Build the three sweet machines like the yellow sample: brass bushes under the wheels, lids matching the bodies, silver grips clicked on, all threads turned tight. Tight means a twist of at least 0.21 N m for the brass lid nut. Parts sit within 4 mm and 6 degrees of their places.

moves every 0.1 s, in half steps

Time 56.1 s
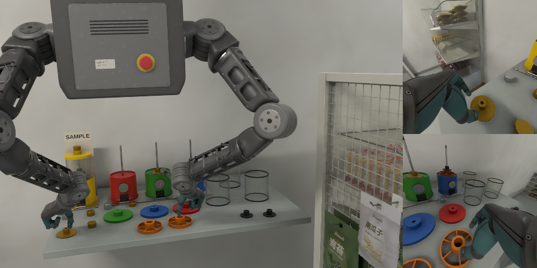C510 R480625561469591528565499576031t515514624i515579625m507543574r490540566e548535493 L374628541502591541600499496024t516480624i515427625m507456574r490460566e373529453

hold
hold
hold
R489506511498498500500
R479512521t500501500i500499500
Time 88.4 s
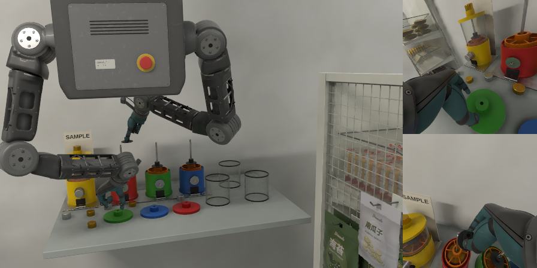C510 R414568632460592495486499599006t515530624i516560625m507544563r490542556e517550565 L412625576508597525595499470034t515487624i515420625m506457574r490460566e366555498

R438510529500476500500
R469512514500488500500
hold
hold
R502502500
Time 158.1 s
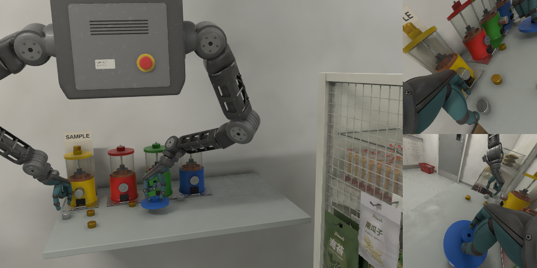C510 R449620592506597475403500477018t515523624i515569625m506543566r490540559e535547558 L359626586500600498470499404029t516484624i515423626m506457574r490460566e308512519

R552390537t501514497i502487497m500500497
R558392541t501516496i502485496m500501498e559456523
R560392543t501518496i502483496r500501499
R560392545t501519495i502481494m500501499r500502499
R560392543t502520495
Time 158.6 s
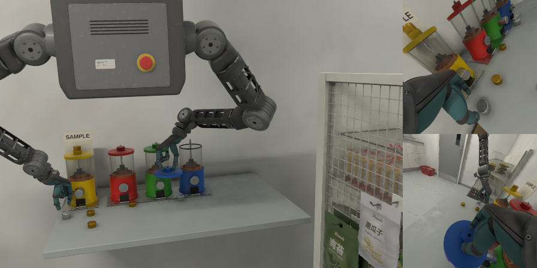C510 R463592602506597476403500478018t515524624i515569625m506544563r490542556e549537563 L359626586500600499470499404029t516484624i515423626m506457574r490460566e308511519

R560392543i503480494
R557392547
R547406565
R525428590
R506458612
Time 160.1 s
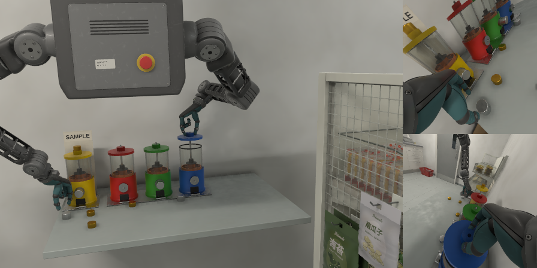C510 R483569651506597475403500477018t515523624i515568625m506545563r490543556e537522590 L359626586500600498470499404029t516484624i515423626m506457574r490460566e308512519

hold
R500502500
R502504498
R502508498
R500510500
R500512500
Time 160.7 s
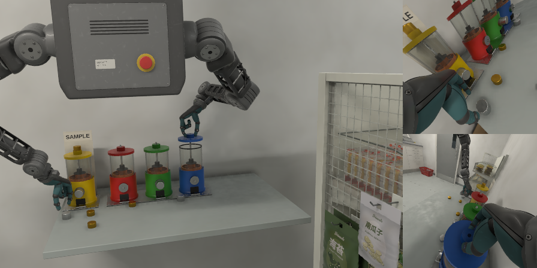C510 R483571651506597475403500478018t515523624i515568625m506545563r490543556e537523589 L359626586500600498470499404029t516484624i515423626m506457574r490460566e308512519

R498512500
R500512500
R500512500
R500512500
R500512500
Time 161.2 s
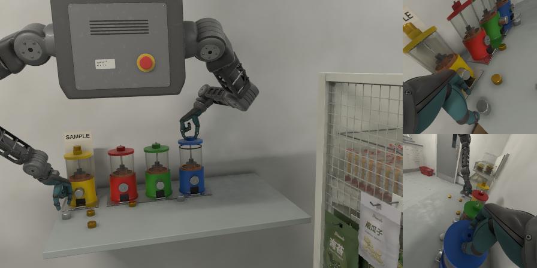C510 R483574650506597475403500477018t515523624i515568625m506545563r490543556e537524589 L359626586500600498470499404029t516484624i515423626m506457574r490460566e308512519

R500512500
R500512500
R500512500
R500512500
R500512500
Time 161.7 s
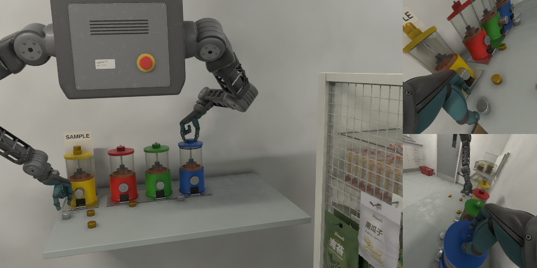C510 R483577650506597475403500477018t515523624i515568625m506545563r490543556e536524589 L359626586500600498470499404029t516484624i515423626m506457574r490460566e308512519

R500512500
R500512500
R500512500
hold
hold
R500502500
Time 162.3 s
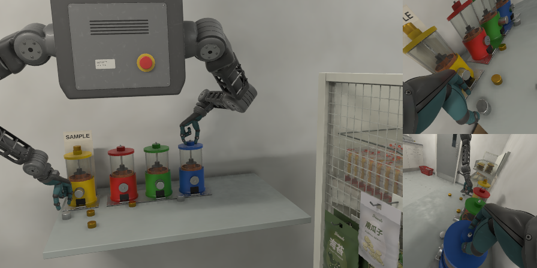C510 R483579651506597475403500477018t515523624i515568625m506545563r490543556e535525589 L359626586500600498470499404029t516484624i515423626m506457574r490460566e308511519

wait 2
L505504490
L511510483502500500500
L515524483
L515534491t500494500i500505500
L508536496
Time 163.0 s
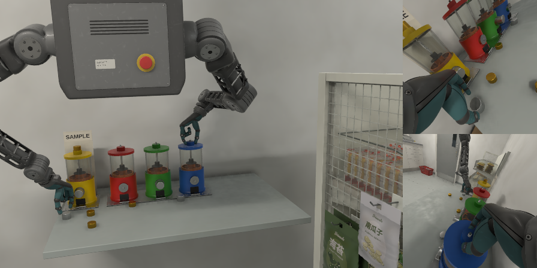C510 R483579651506597475403500477018t515523624i515568625m506545563r490543556e535525589 L362630583500600499470500404028t516483624i515424626m506457574r490460566e309515518

L504532498i500505500
Rt500520495 L500520498t500496500i500505500
Lt499497500i499505500
Lt499497500i499505500
Lt500501500i500502500
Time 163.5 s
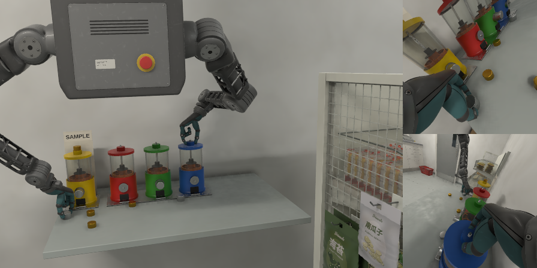C510 R483579651506597475403500477018t515523624i515568625m506545563r490543556e535525589 L362634583500600499470500404018t515477624i515431626m506457574r490460566e311519517

Lt501493499i502508498m500500499r500500499
Lt501485497i502515496m500500497r500500497
Lt502479495i503520494
Lm500500497r500500497
Lt502479494i503520494m500500497r500500497
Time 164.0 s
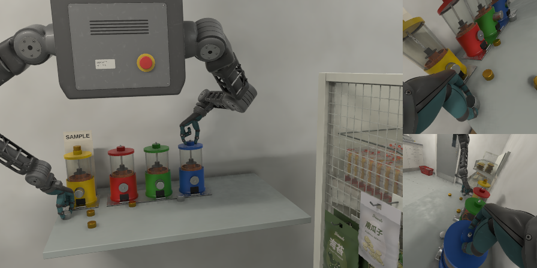C510 R483579651506597475403500477018t515524624i515568625m506545563r490543556e535525589 L362634583500600499470500404016t515475624i516433625m507457571r490460563e311519517

Rt501510498i501490498 L500484500m500500497
Rt501500500i500499500 L500456500m500500497r500500497
Rt500498500i500502500 L514440505507508510500
Rt500496500i500504500 L541448510519522525500m500500497r500499497
R502488498t500493500i500509500m500499503r500499502 L569466514528534538500
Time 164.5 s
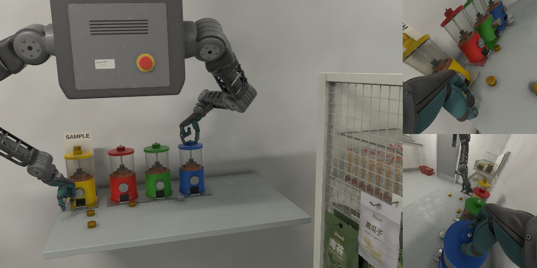C510 R483580651506597475403500477022t515521624i515571625m506545563r490543556e535525589 L365625584493600505464502407016t516475624i515432625m507457567r490460559e309514517

R502462500t500492500i500508500m500500506r500498506 L581482516532538544500m500500497r500499498e527546518
R501450484502510498500t500497500i500504500m500499507r500497506 L579492518533540548500e535556522
R503460454504530496500m500500506r500498506 L579496520535540548500e543560522
R505488418504548494500m500499505r500499505 L579498514535540548500m500499499r500498499
R504518398506558494500m500500504 L577498512533540548500
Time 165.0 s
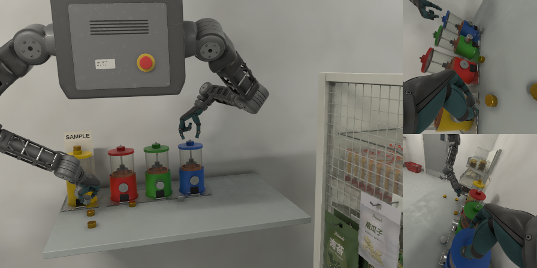C510 R484572642504597476400503495030t515516624i515577625m506544572r490540564e547526579 L384621590463583541433507426016t516475624i515432625m507456564r490458556e318528521

R502534392508562494500e605498380 L575498516533540548500
R500540390508564494500 L573498518535540548500
R500542398508564494500 L575500518535542548500
R495548412508564496500 L573500520533542548500
R492554431508564496500 L569500522533540548500e548532535
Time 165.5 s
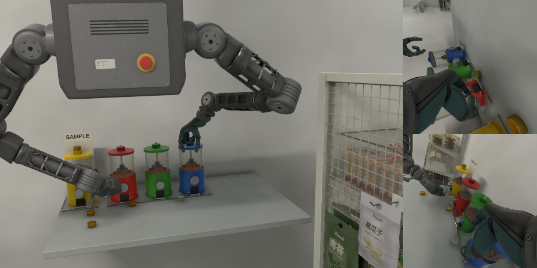C510 R484583617499599483413507549029t515516624i515577625m506544574r490540566e569523551 L402620595457547577411491455016t516475624i515432625m507456563r490457556e331540527

R489562449508564496500 L569500520533540548500
R488570471508564494500 L557504525533540548500
R484580491508564494500 L536510534532540546500
R481590515508566492500 L514514539528534540500
R478598533508566492500 L498514538522526529500
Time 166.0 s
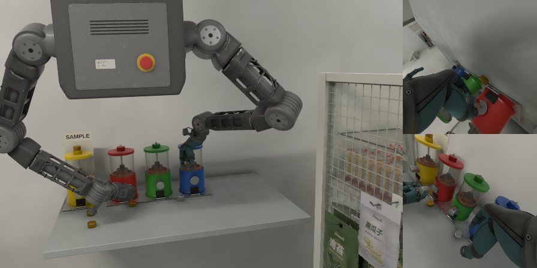C510 R480601611496600492453506588029t515516624i515577625m506544574r490540566e560536534 L415620603476508597409464480016t516475624i515432625m507456563r490457556e340544535

R478600543508564492500 L493512526513516519500
R480598543508562492500
R482584537508552492500 L500502502
R484562527506540492500 L500500500
R491538520504524494500
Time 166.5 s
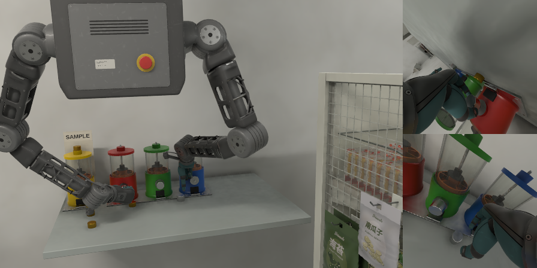C510 R475622621499600499499501600029t515516624i515577625m506544574r490540566e531554525 L415621607483500599411458484016t516475624i515432625m507456563r490457556e341544537

R495516512502512498500
hold
R500500500
hold
hold
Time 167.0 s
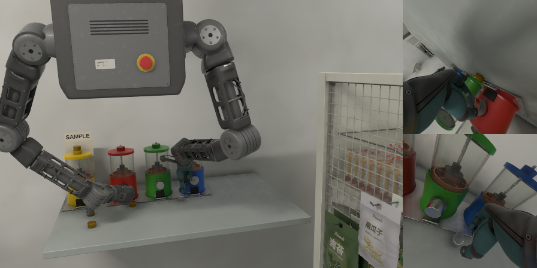C510 R474624622500600500504500600029t515516624i515577625m506544574r490540566e527555525 L415621607483500598411458484016t516475624i515432625m507456563r490457556e341544537

hold
L500500502502498500500
L498502504502496500500
L498504504502494500500
L498504504502496500500
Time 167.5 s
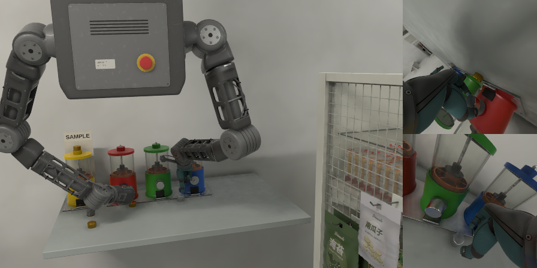C510 R474624622500600500504500600029t515516624i515577625m506544574r490540566e527555525 L414621608480499598411458481016t516475624i515432625m507456563r490457556e342545537

L498504506
L497502510
L497500512
L499498512
L497500510
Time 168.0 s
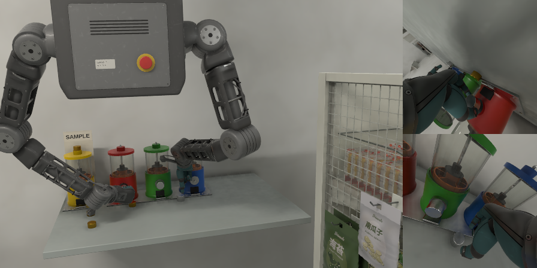C510 R474624622500600500504500600029t515516624i515577625m506544574r490540566e527555525 L414622610480498598411458481016t516475624i515432625m507456563r490457556e343545538

L497500510
L497500512
L499500512
L500500508
hold
